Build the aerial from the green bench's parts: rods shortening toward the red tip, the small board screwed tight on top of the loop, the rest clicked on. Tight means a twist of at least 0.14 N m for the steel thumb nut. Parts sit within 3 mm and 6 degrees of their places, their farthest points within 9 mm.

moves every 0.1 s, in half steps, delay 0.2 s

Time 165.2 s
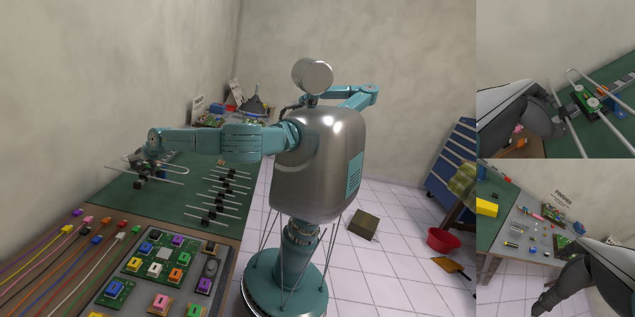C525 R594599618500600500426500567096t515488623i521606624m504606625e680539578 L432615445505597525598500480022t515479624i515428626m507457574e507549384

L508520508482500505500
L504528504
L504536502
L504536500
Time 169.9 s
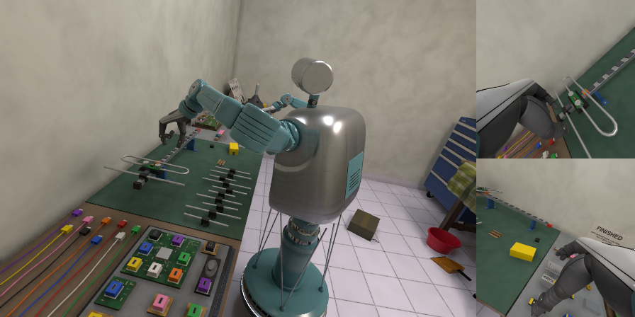C525 R547610605484593466402490516096t515488623i521606624m504606625e648585606 L453586451500600500598500479021t515478624i515428625m507457574e515541383

R403470367507440516500e366502503
R415470361508440514500e366490495
R429468358512440512500e369478484
R443470360516440511500e375468474
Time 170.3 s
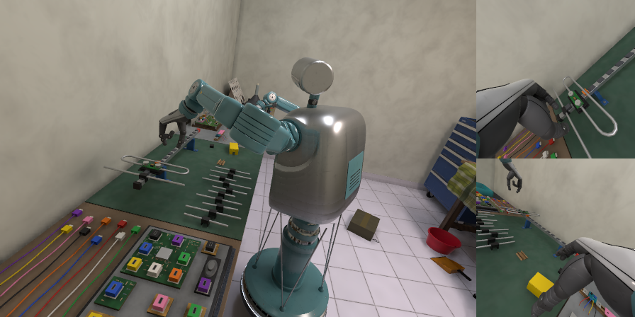C525 R526605579490592461405479475096t515488623i521606624m504606625e621589609 L453587451500600500598500479021t515478624i515428625m507457574e514541383

R455472363518442511500e383460466
R467478367520446509500e393456460
R478484377520450509500e404454455
R486488388520452507500e416452451
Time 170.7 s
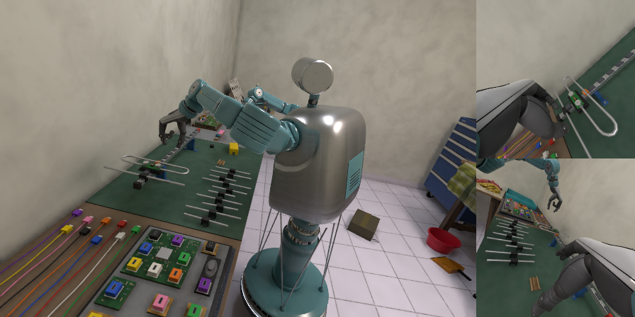C525 R513599551498595469427478435096t515488623i521606624m504606625e594582604 L453586451500600500598500479021t515478624i515428625m507457574e514541383

R495494400520456507500e428454450
R501498412520462505500e438458452
R503502426518468505500e450464456
R504502440516472503500e461468459
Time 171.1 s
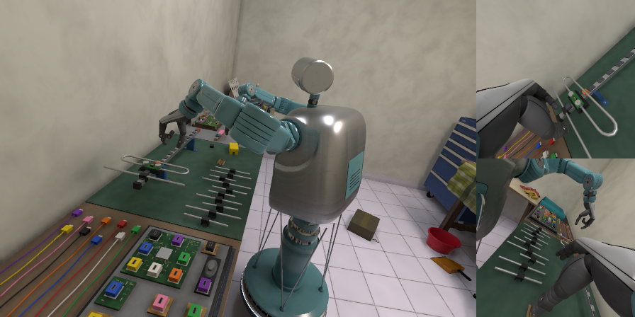C525 R510597527501599485455487412096t515488623i521606624m504606625e576572594 L453586451500600500598500479021t515478624i515428625m507457574e514541383

R506504452512478504500e469474465
R505504464510484502500e477482473
R503504478506490502500e485488482
R502502488504494500500
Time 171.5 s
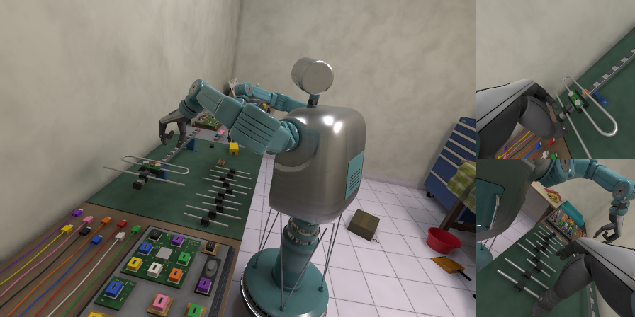C525 R511597514500600497475497403096t515488623i521606624m504606625e567565585 L453586451500600500598500479021t515478624i515428625m507457574e515541383

R502500496
hold
hold
hold
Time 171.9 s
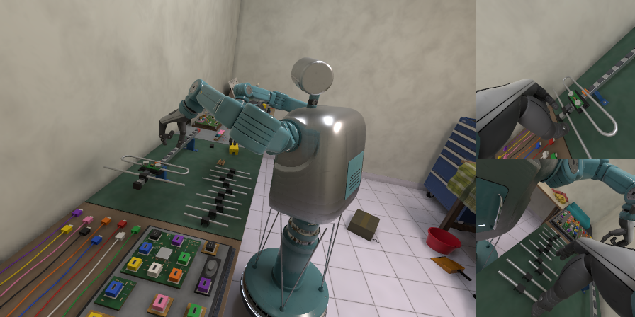C525 R512598511500600500480501402096t515488623i521606624m504606625e565564583 L453586451500600500598500479021t515478624i515428625m507457574e515541383

Ri501500500
Rm501500500
Ri502500500m502500500
hold
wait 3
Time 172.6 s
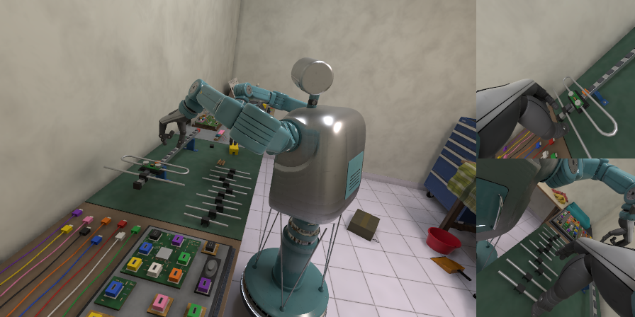C525 R512598511500600500480500402096t515488623i523606624m506606625e565564583 L453587451500600500598500479021t515478624i515428625m507457574e515541383

hold
R500516500t500504501i500493501m500496500
R502534500t500509501i500487501m500490500
R502550500t500511501i501486501m500488500
R502558500500500502500t500513500i501489500m500488500
R502564500t500512500i500489500m500488500
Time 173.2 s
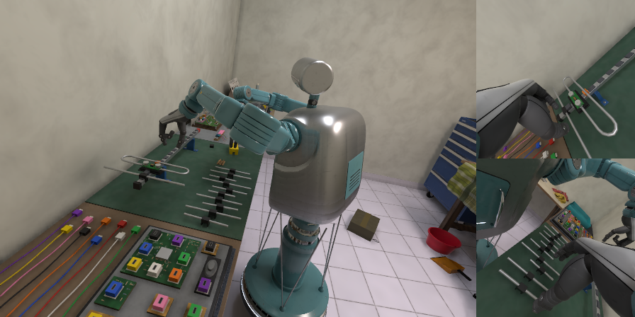C525 R512602511500600500480500402087t515495624i523595626m506599625e565566583 L453587451500600500598500479021t515478624i515428625m507457574e515541383

R504564502t500512500i500489500m500488500e506532506
R502562502t500513500i500489500m501488500e506528504
R502560502t500511500i500488500m501488500e506530504
R502562502t500510500i500489500m500488500e506534502
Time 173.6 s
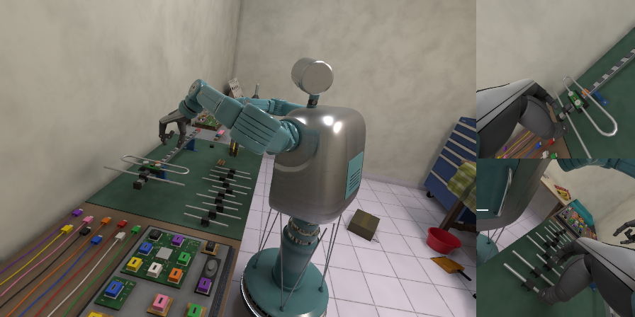C525 R512617512500600500480500402054t515512624i524579626m506582625e566574584 L453586451500600500598500479021t515478624i515428625m507457574e515541383

R502562500t500509500i500494500m500493500e506534500
R502552500t500504500i500496500m500495500e506528498
R502540500t500503500m500496500e504522498
R500522500i500497499m500498499e502512500
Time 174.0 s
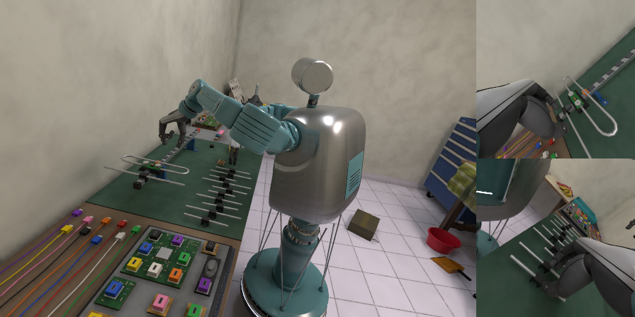C525 R513629512500600500480500402032t515523625i524569626m507571625e567581584 L453586451500600500598500479021t515478624i515428625m507457574e515541383

Rt501512497i499494498m500494498e500504500
Rt500502500i500500499m500499500
R500498500t500507498i500498499m500496499
Rt499496501i500504501m500502501
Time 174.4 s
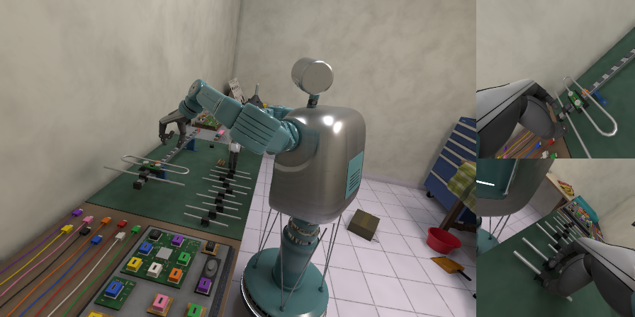C525 R513632512500600500480500402021t516529623i523564624m507566624e567582584 L453587451500600500598500479021t515478624i515428625m507457574e515541383

Ri500503501
hold
hold
R500512500
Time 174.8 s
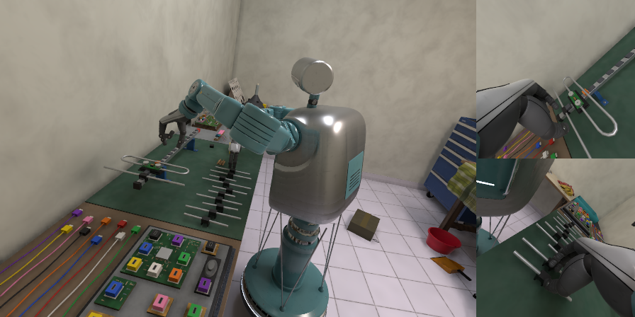C525 R513632512500600500480500402027t515526624i524568625m507567625e567582584 L453587451500600500598500479021t515478624i515428625m507457574e515541383

R500526502498500500500
R500532502
R500528502
R500516500
hold
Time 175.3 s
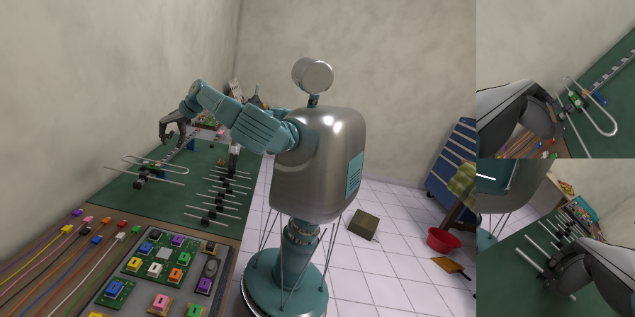C525 R513637512499600499480499402027t515526624i524568625m507568625e568586584 L453587451500600500598500479021t515478624i515428625m507457574e515541383

hold
Rt500505500i500496500m500496500
hold
Rt500505500i500496500m500496500
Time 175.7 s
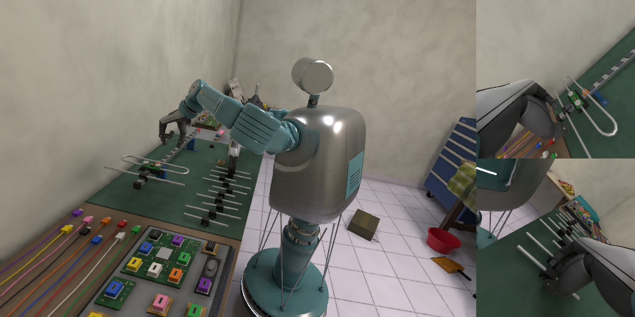C525 R513638512499600499480499402025t515527624i524567625m507566625e568586584 L453587451500600500598500479021t515478624i515428625m507457574e515541383

Rt500504500i500496500m500496500
R500502500t500504500i500496500m500496500
Rt500499500i500496500m500501500
Rt500504499i500499500m500499500
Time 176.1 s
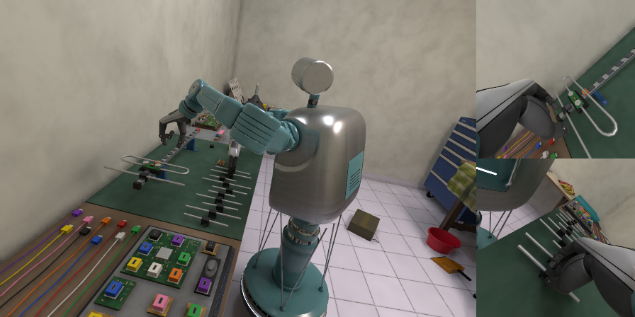C525 R513638512499600499480499402015t515531625i524562625m506561625e568586584 L453587451500600500598500479021t515478624i515428625m507457574e515541383

Rt501513496i499495498m500495498
Rt502522492i498492496m499491496
Rt503523491i498490496m499490495
hold
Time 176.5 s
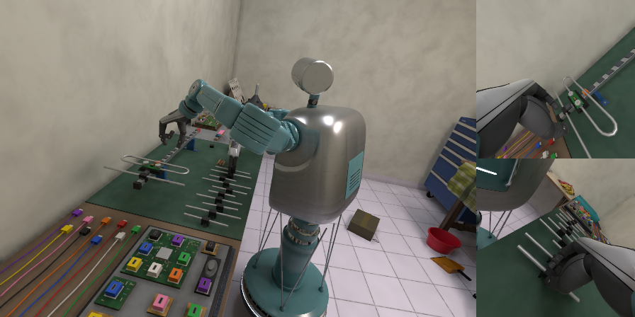C525 R513638512499600499480499402013t515533624i523561625m506561625e568586584 L453587451500600500598500479021t515478624i515428625m507457574e515541383

Rt502521492i499489497
hold
hold
hold
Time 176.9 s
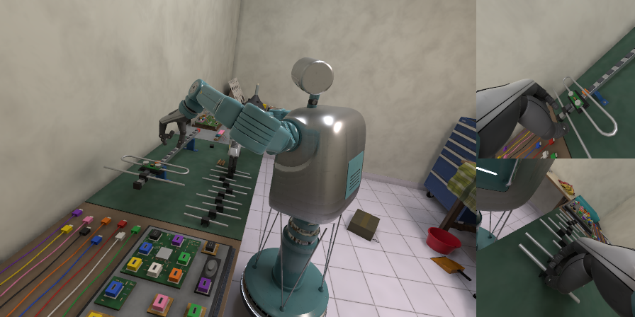C525 R513638512499600499480499402012t515533624i524561625m506560624e568586584 L453587451500600500598500479021t515478624i515428625m507457574e515541383

R500482500
R500460500
R500434500e492458504
R500420500
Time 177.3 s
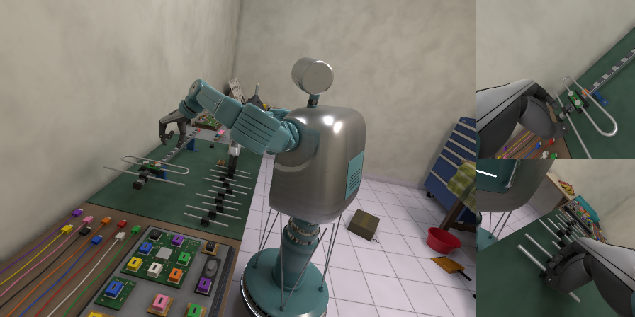C525 R513634512499600499480499402012t515533624i524561625m506560624e568585584 L453587451500600500598500479021t515478624i515428625m507457574e515541383

R500430500
R500450500
R500474500
hold
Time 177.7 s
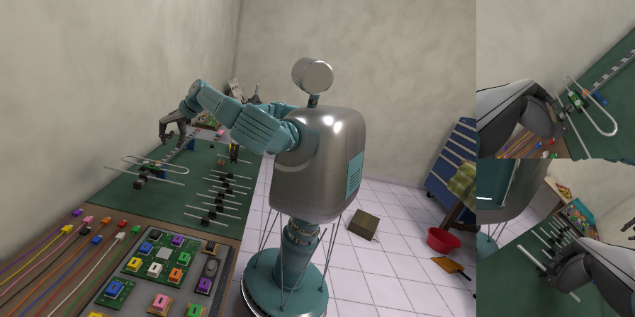C525 R513620512499600499480499402012t515533624i524561625m506560624e567577585 L453587451500600500598500479021t515478624i515428625m507457574e515541383

hold
hold
B500499503
B500498511
B500496522
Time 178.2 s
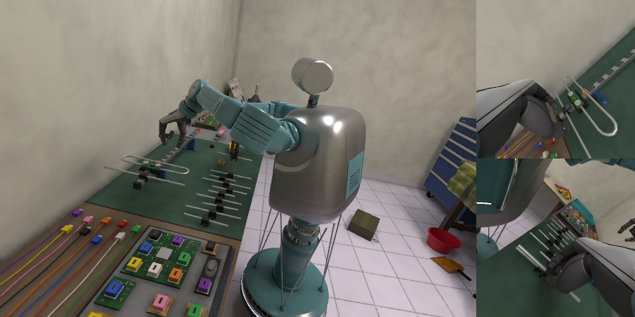C525 R513619512499600499480499402012t515533624i524561625m506560624e567576585 L453587451500600500598500480021t515478624i515428625m507457574e515541382

B500493533
B501491544
B501489553
B501488561
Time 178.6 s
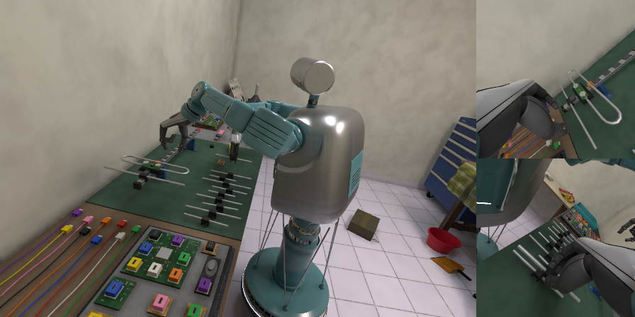C525 R511619505500600499489499401012t515533624i524561625m506560624e558576583 L458586439500600500599500489021t515478624i515428625m507457574e526541377

B501487568
B502486573
B502485576
B502485578
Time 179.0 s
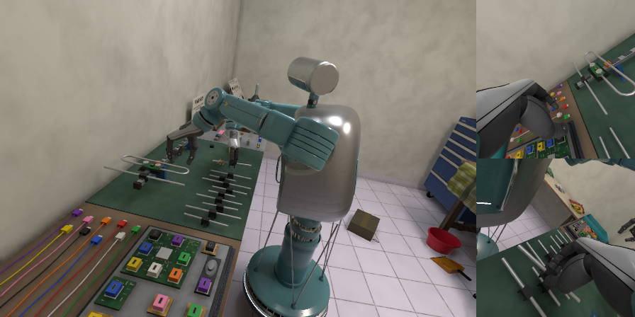C525 R510619491500600499509499400012t515533624i524561625m506560624e540576577 L471587415500600500600500509021t515478624i515428625m507457574e550541368

B502485578
B502485575
B501486571
B501487566
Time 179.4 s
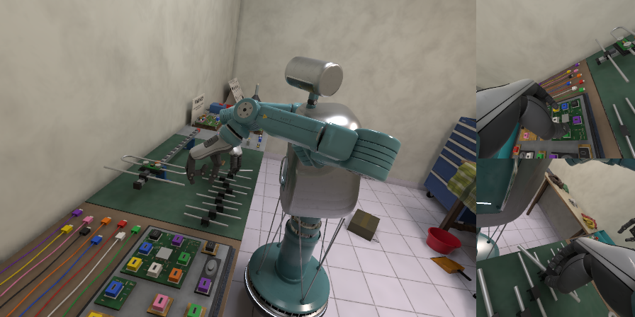C525 R512619474500600499532499405012t515533624i524561625m506560624e522576565 L492587391500600500595500532021t515478624i515428625m507457574e580541364

B501489559
B501490550
B501492540
B501494530
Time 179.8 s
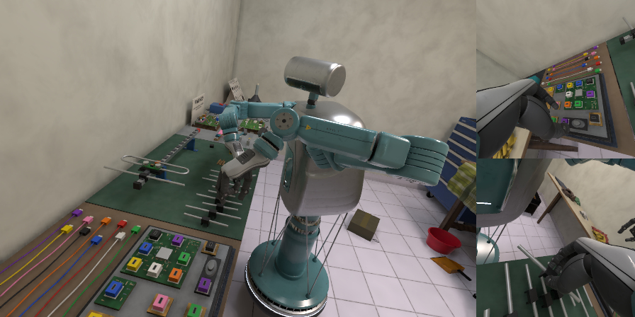C525 R517619462500600499549499413012t515533624i524561625m506560624e510576553 L512587377500600500587500549021t515478624i515428625m507457574e603541366

B500496519
Rt501521492m500490496
hold
hold
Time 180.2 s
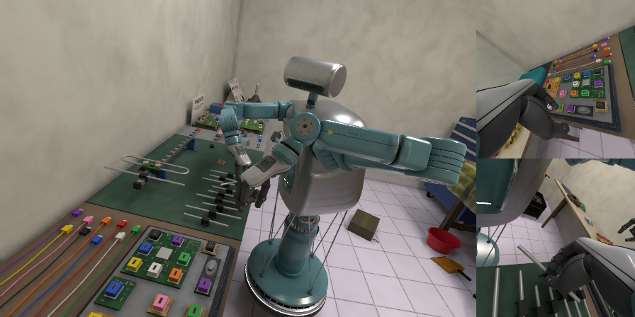C525 R519619458500600499554499416012t515533624i524561625m506561624e506576548 L519587373500600500584500554021t515478624i515428625m507457574e611541367

hold
hold
E499500
E484501
E457502
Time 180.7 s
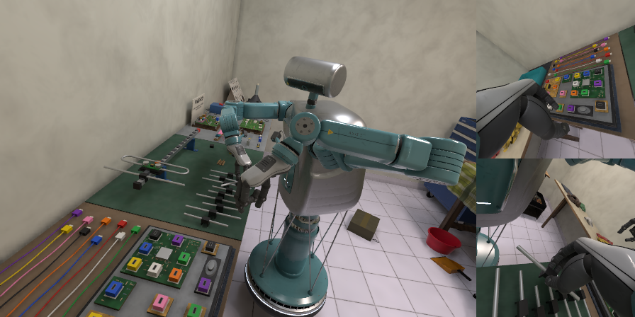C525 R519619458500600499554499416012t515533624i524561625m507561625e506576548 L519587373500600500584500554021t515478624i515428625m507457574e611541367

E423504
E392505
E368506
E357507
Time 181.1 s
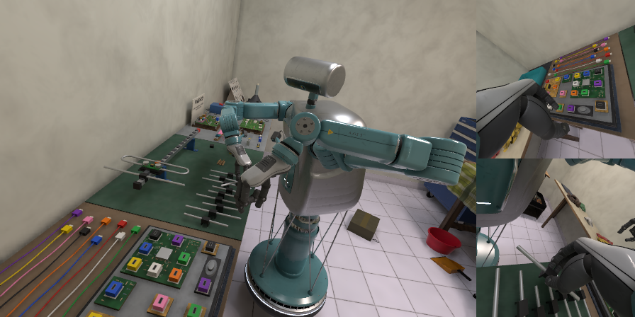C525 R519619458500600499554499416012t515533624i524561625m507561625e506576548 L519587373500600500584500554021t515478624i515428625m507457574e611541367

E359507
E374506
E400504
E435503
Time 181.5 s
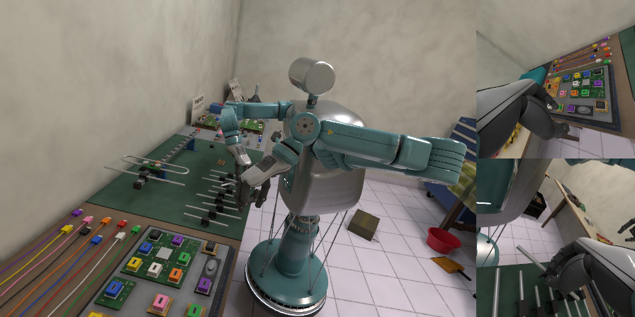C525 R519619458500600499554499416012t515533624i524561625m507561625e506576548 L519587373500600500584500554021t515478624i515428625m507457574e611541367

Rt503520493i498489496
hold
hold
hold
